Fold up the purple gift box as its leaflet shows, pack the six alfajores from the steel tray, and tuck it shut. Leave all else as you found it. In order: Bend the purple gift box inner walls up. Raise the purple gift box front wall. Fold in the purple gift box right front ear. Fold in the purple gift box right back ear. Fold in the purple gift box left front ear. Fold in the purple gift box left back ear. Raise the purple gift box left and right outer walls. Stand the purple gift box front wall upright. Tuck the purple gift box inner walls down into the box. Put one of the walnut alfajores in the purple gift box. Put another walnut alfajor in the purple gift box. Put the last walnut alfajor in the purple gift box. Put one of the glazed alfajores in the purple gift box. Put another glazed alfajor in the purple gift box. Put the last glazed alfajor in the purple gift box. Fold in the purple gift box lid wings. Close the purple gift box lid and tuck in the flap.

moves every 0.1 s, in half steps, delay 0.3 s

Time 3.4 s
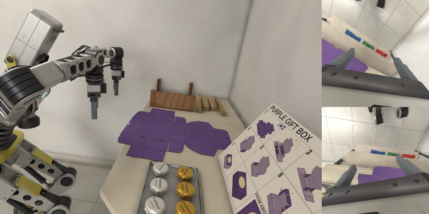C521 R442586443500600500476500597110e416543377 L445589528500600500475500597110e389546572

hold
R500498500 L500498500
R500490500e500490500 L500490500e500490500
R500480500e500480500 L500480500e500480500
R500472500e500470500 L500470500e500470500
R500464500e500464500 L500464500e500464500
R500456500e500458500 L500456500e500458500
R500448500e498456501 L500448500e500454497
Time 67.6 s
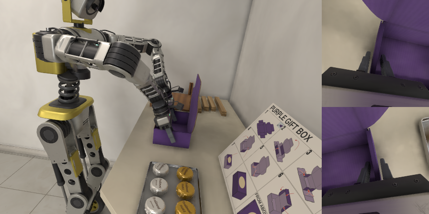C521 R527611444546589492489497401028e477523394 L533612502546589498489504401028e493525563

R497500500
L500502500
R499500498
hold
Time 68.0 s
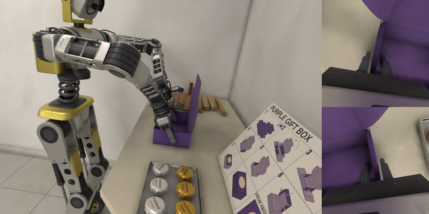C521 R526612444546588492488496401028e477523394 L533612502547588498489504401028e493525563

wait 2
R500464500502500499504 L500460500497500500504
R500426500504500499509 L500418500496500501508
R498408497504502499500 L501398504492492503500
R496418488504510502509 L501406512489484505510
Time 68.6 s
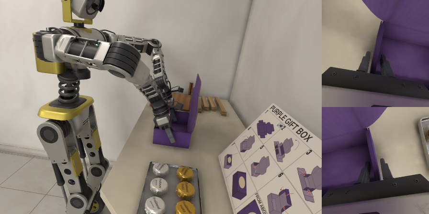C521 R526611444546588492488496401028e476521393 L533611502547588498489504401028e493523564

R490448465504528505500 L505428521485468511500
R480482445506544508508 L508450531482454516504
R478498435504552509500e484494477 L510460535480448517500e485482523
R480504431504552509509e483494480 L510460535480448517500
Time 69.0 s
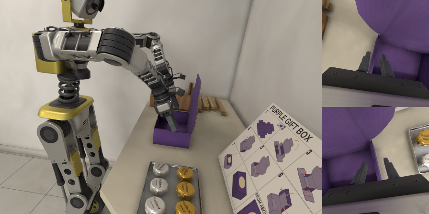C521 R526594443546588493485500401046e473513389 L533592503546589496495498400036e490515569

R491508420503550508500 L510460535480448517500
R507512407503546508505 L510460535478446518504
R523518399502536506500 L509460533478446518500
R538522399502526503505 L509460533480448517500
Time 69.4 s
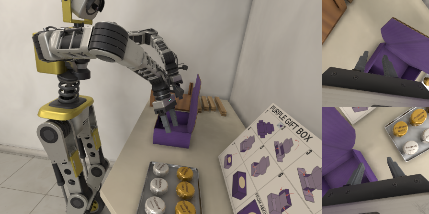C521 R522592430536592481452501413063e469511383 L535582510536593497532485406040e487511575

R545524401502522503500 L509460533480448517500e487488517
R542528408502518503500 L509460533480448517504
R531546433501512502500 L509460533480448517500
R517560463500508500500 L511462532481448518500
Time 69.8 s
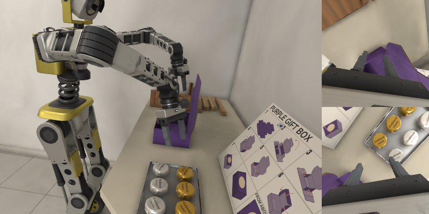C521 R527596406525594475428500431073e464515377 L537572518524597493572478434044e482509581

R508542487 L511460532480448517500
L511462529480452517500
L506474518487470509500
R500500500 L502492506497490502503
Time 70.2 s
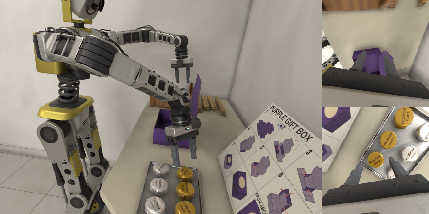C521 R533606393521594474422500438073e465522377 L539563525515598486594482470048e480508584

hold
hold
hold
hold
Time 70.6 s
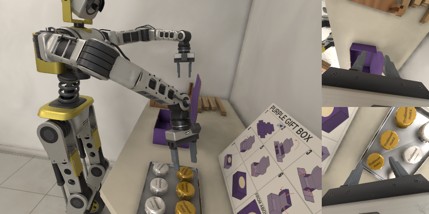C521 R533607393521594473422500438073e465522377 L540559528512597481598486490051e479508585

hold
R500522500
R502542499
R502544499e512520513
R500532500e506512508
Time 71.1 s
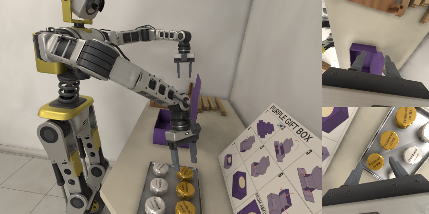C521 R533608393521594473422500438073e465522378 L540559528512597481598486489051e479508585

R498516501e502508503
R500506500500500500481e501502502 Le500492497
hold
hold
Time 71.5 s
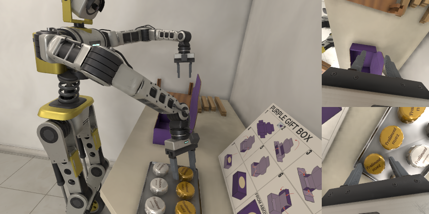C521 R533616393521594473422500438073e467526379 L540559528512598481598486489051e479508585

hold
R500492500
R500458500
R499422506
R488412528
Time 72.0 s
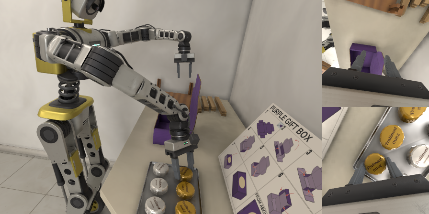C521 R533616393521594473422500438057e467526380 L540559528512598481598486489051e479507585

R478422555
R468448582e511466515 L500500500
R462472604e525476531
R464486615e533484543
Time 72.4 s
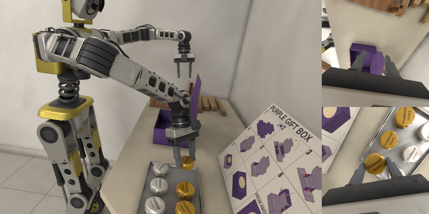C521 R531600397521594473422500438057e464517377 L540559528512598481598486489051e479507585

R474490618e540490555
R492494615
R509498615
R520500614
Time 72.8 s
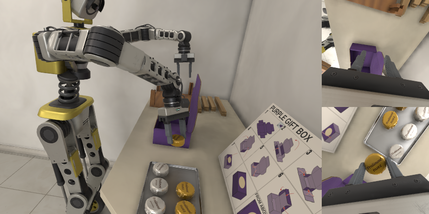C521 R524594420521594473422500438057e471513386 L540559528512598481598486489051e479507585

R524500611
R525500610e534512601
R526500612e525512603
R526500612e516518604
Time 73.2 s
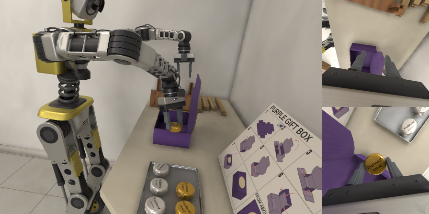C521 R526593441521594473422500438057e479515399 L540559528512598481598486489051e479507585

R526500612e508524610
R526500612e498524617
R525500603
R514500564
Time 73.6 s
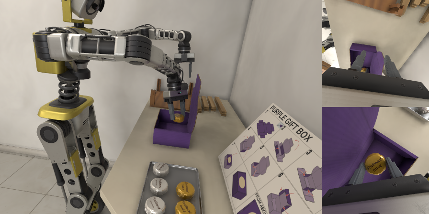C521 R531593466521594473422499438057e484518422 L540559528512598481598486489051e479507585

R505500521
hold
hold
hold
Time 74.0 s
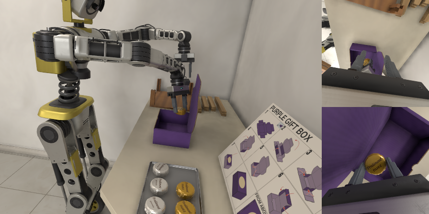C521 R536594486521594473422499438057e483524445 L540559529512597481598486489051e479507585

hold
R502498499
hold
hold
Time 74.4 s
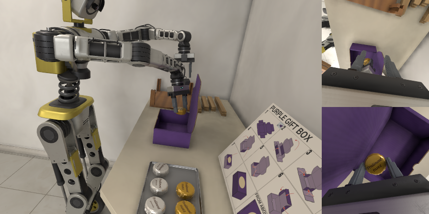C521 R536594486521594473422500438057e483524445 L540559528512598481598486489051e479507585

hold
R500536500
R500572500
R500588500
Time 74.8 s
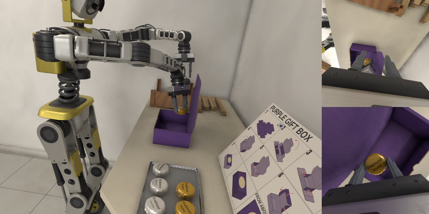C521 R536593486521594473422500438057e483523445 L540559528512598481598486489051e479507585

R500580500
R500562500
R501540502
R500520500
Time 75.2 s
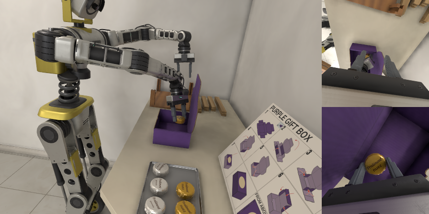C521 R536608486521594473422499438057e482532447 L540559528512598481598486489051e479507585

R500506500500498500508
hold
hold
hold
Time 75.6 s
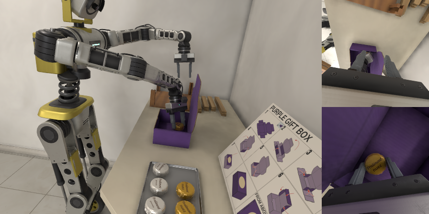C521 R536616486521594473422500437065e479538450 L540559528512598481598486489051e479507585

R500454500
R499410498e521436468
R498394487e521418458
R492406471500500500503
R485440435
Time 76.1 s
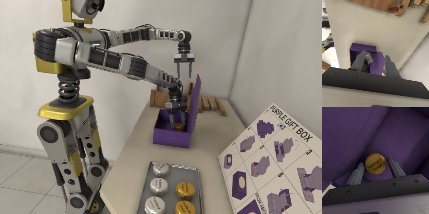C521 R536609486521594473422500437065e482532447 L540559528512598481598486489051e479507585

R478478398500502500503
R474498378
R471502378e488476381
R472504379e479476392
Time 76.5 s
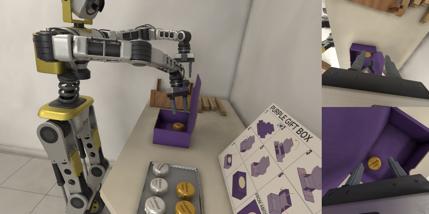C521 R534593479522594473422500437068e484521435 L540559529512597481598486489051e479507585

R472502379498500501504e469482392
R471502378e460488393
R474502378e453486401
R484506378e450490413
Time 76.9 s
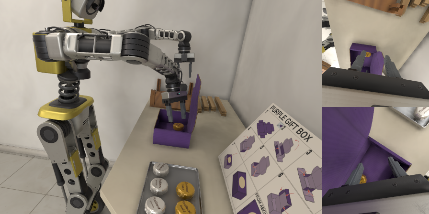C521 R528593450522594473422501438073e480515403 L540559528512597481598486489051e479507585

R494506379
R508510378
R518512378
R523512378
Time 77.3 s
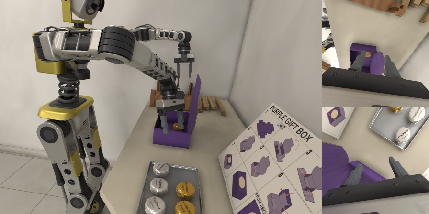C521 R523594423522594473422500437073e469513383 L540559528512597481598486489051e479508585

R524512379e463510463
R523514382500500500500e470506472
R524520389
R516540417
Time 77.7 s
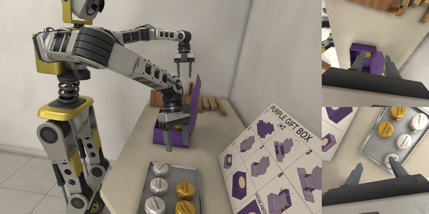C521 R526596400521594473422500437073e462515375 L540559528512597481598486489051e479507585

R509558451
R505542479
R502514496
hold
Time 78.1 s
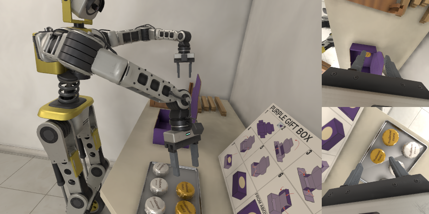C521 R531603376521594474422500437073e458521371 L540559528512598481598486489051e479507585

hold
hold
R500500500
R500512500
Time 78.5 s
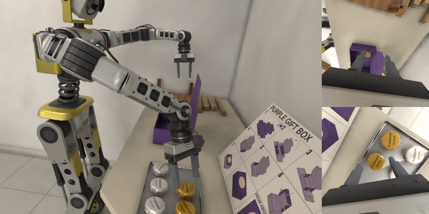C521 R531607374521594473422500437073e458522371 L540559528512597481598486489051e479507585

R500532497
R499544496
R500538497
R502524499
R500510500
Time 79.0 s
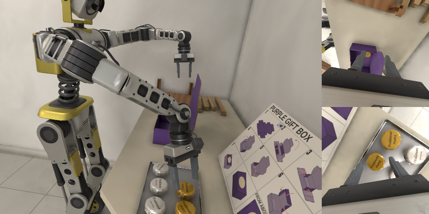C521 R531611374521594473422500437073e459525372 L540559528512597481598486489051e479507585

R500502500500500500481
hold
hold
hold
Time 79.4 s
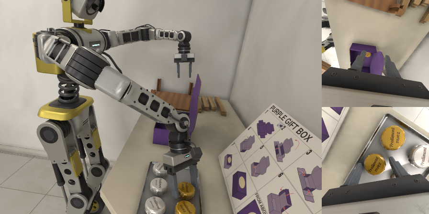C521 R531615373521594473422500437073e460526373 L540559528512598481598486489051e479507585

R500478500
R498438501e488464487
R497412517e486450488
R491414546
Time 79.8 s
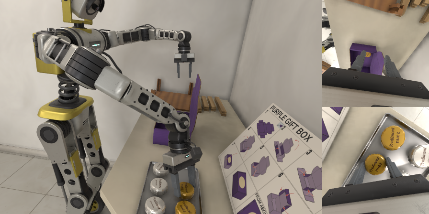C521 R531615373521594473422500437056e460526372 L540559528512598481598486489051e479507585

R485438578
R481466603
R477486618e531484529
R476492624e537484537
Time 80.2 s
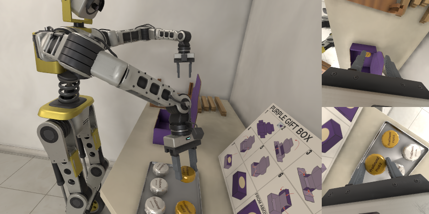C521 R530598380522594473422500437056e457516370 L540559528512598481598486489051e479507585

R477492622e543490546
R482492622e546492553
R491494620e551498564
R504496618e553502577
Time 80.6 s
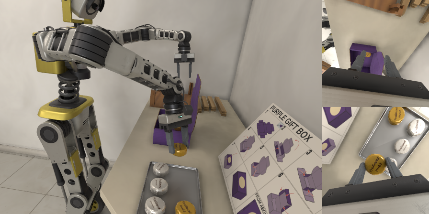C521 R525595406522594473422500437056e465513378 L540559528512598481598486489051e479507585

R516498614e550508583
R525500613e547512592
R529500612e540512597
R532500613e533516600
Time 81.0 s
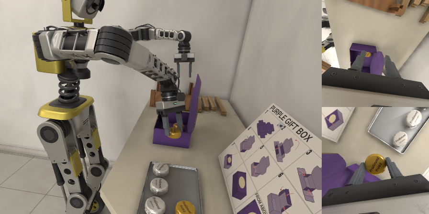C521 R524593432521594473422500437056e476514394 L540559528512598481598486489051e479507585

R529500612e525522603
R529500612e517522609
R523500587e506518584
R512498541e502508540
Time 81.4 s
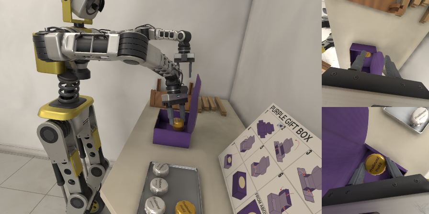C521 R531593456521594473422500438056e484517417 L540559528512598481598486489051e479507585

Re501502509
hold
hold
hold
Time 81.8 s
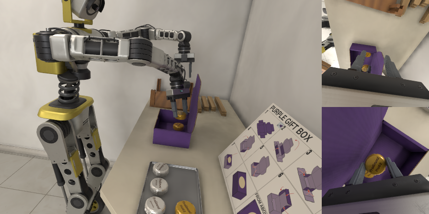C521 R534593471521594473422499438056e485520428 L540559528512597481598486489051e479507585

R500536500
R500572500
R500588500
R501580502
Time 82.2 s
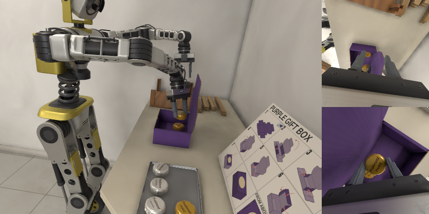C521 R534593471521594473422500437056e485520428 L540559528512597481598486489051e479507585

R500562500
R500540500e497520512
R500520500
R500506500500500500508
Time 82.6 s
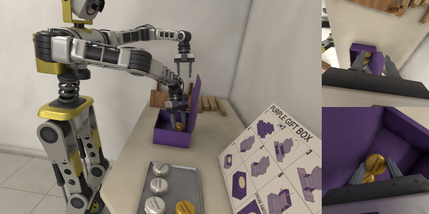C521 R534612470521594473422500437056e484532432 L540559528512598481598486489051e479507585

hold
hold
hold
hold
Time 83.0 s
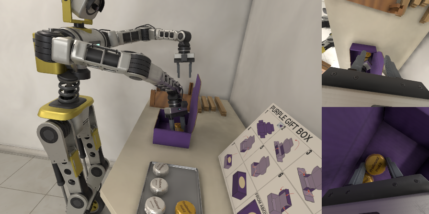C521 R535616470521594473422500437064e484533433 L540559528512598481598486489051e479507585

hold
R500454500
R499408498
R497392485
R489406468500500500504e501432450 Le498500501
R482442431e493444421
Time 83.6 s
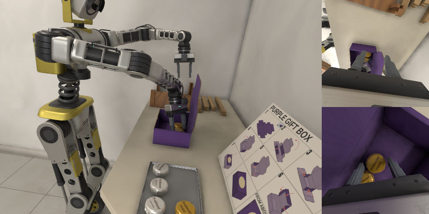C521 R535606470522594473422500437064e485527430 L540559528512598481598486489051e479507585

R471480395e484466396
R468500377e474480386
R467504376501500502505e465482390
R468502377
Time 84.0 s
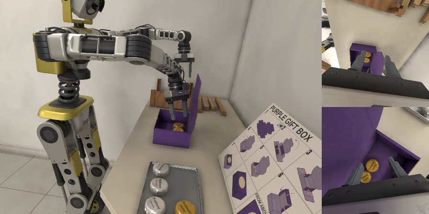C521 R531593456522594473422500437068e483516413 L540559528512597481598486489051e479507585

R469504379
R481506378498502501500
R493508374498504501500
R505506373e446498435
